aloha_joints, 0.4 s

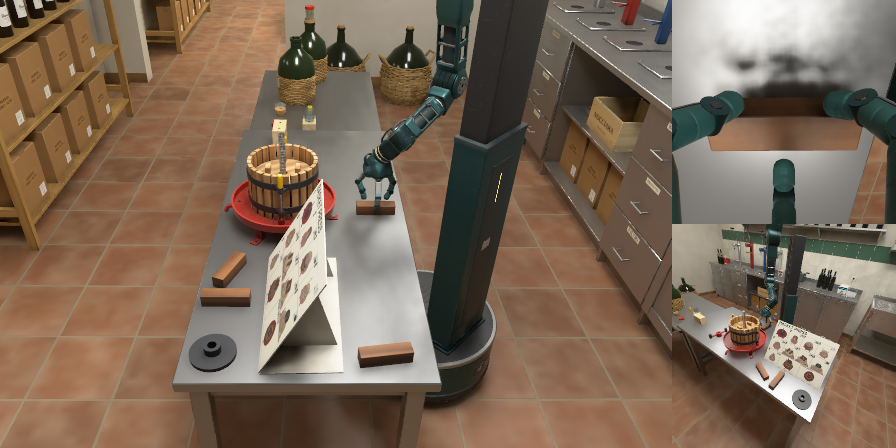R joints -93 -17 90 -42 -70 -88, 139 192 46, -1 0 -100, -97 -25 1, 66, tips 0 -41 152, 36 21 152, -35 20 152. Torso joints 829. Base. Camera -793 1388 982, 56 -61 -57, -72 -69 2
[-1.617, -0.297, 1.574, -0.730, -1.216, -1.532, 0.44, 0.000, -0.041, 0.152, 0.036, 0.021, 0.152, -0.035, 0.020, 0.152, 0.829, 0.000, 0.000, 0.000]

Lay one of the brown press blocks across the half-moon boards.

[-1.618, -0.279, 1.505, -0.745, -1.177, -1.493, 0.44, 0.000, -0.040, 0.152, 0.035, 0.020, 0.152, -0.034, 0.020, 0.152, 0.829, 0.000, 0.000, 0.000]
